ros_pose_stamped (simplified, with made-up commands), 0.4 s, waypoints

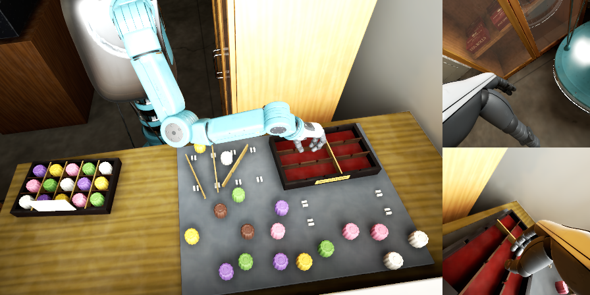R 451 -567 905, 8 -4 -100, 99 -6 8, 20, tips 15 29 125, 21 65 125, 4 65 126. L 40 350 493, -34 0 -94, -94 0 34, 96, tips 15 12 123, 21 -106 124, 4 -106 125. Base. Camera 78 -991 1642, 13 57 -81, 95 -31 -6
right_pose: {position: {x: 0.4508, y: -0.5667, z: 0.9050}, orientation: {x: 0.728, y: 0.684, z: 0.014, w: 0.043}}
right_gripper: {position: 0.0204}
right_thumb: {thumb_x: 0.0154, thumb_y: 0.0292, thumb_z: 0.1246}
right_index: {index_x: 0.0209, index_y: 0.0646, index_z: 0.1253}
right_middle: {middle_x: 0.0042, middle_y: 0.0648, middle_z: 0.1258}
left_pose: {position: {x: 0.0404, y: 0.3503, z: 0.4933}, orientation: {x: 0.698, y: -0.695, z: -0.123, w: 0.122}}
left_gripper: {position: 0.0960}
left_thumb: {thumb_x: 0.0152, thumb_y: 0.0120, thumb_z: 0.1231}
left_index: {index_x: 0.0212, index_y: -0.1057, index_z: 0.1242}
left_middle: {middle_x: 0.0041, middle_y: -0.1062, middle_z: 0.1253}
base: {forward: 0.0000, left: 0.0000, turn_left: 0.000}

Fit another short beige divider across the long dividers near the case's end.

right_pose: {position: {x: 0.3026, y: -0.5423, z: 0.9047}, orientation: {x: 0.705, y: 0.709, z: 0.015, w: 0.031}}
right_gripper: {position: 0.0206}
right_thumb: {thumb_x: 0.0154, thumb_y: 0.0290, thumb_z: 0.1246}
right_middle: {middle_x: 0.0042, middle_y: 0.0649, middle_z: 0.1257}
left_pose: {position: {x: 0.0404, y: 0.3502, z: 0.4933}, orientation: {x: 0.697, y: -0.695, z: -0.123, w: 0.122}}
base: {forward: 0.0001, left: -0.0002, turn_left: 0.000}
